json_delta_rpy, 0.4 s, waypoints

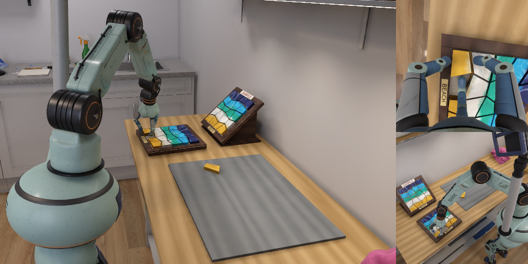R 272 540 46, -2 29 -96, 95 -29 -11, 50, tips 0 -33 147, 29 16 147, -29 16 146. Base. Camera 49 -1074 654, 26 90 -36, 96 -27 1

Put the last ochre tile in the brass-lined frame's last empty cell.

{"arm": {"position": {"x": 2.9, "y": -6.0, "z": 22.7}, "grip": 0.36, "thumb": {"thumb_x": 0.0, "thumb_y": 0.4, "thumb_z": 0.0}, "index": {"index_x": -0.7, "index_y": -0.7, "index_z": -0.1}, "middle": {"middle_x": -0.1, "middle_y": 0.2, "middle_z": -0.1}}, "base": {"forward": -0.6, "left": -0.4, "turn_left": 0.0}}
